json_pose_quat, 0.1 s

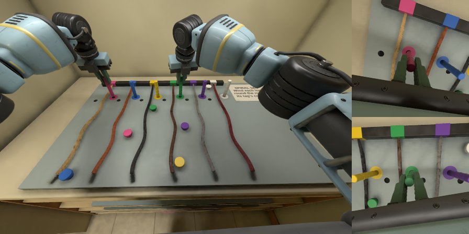R 718 -54 912, 31 5 -95, 17 -99 1, 15. L 733 291 912, 20 1 -98, 2 -100 -1, 15. Base. Head -3 47. Camera 228 -4 1193, 68 -4 -73, -5 -100 0
{"right": {"position": [0.718, -0.054, 0.912], "rotation": [0.009, -0.984, -0.086, -0.158], "gripper": 0.015}, "left": {"position": [0.733, 0.291, 0.912], "rotation": [0.004, -0.995, -0.011, -0.098], "gripper": 0.015}, "base": [0.000, 0.000, 0.000], "head": [-0.052, 0.822]}

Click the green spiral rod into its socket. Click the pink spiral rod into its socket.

{"right": {"position": [0.716, -0.052, 0.907], "gripper": 0.000}, "left": {"position": [0.731, 0.291, 0.908], "gripper": 0.000}, "head": [-0.054, 0.819]}
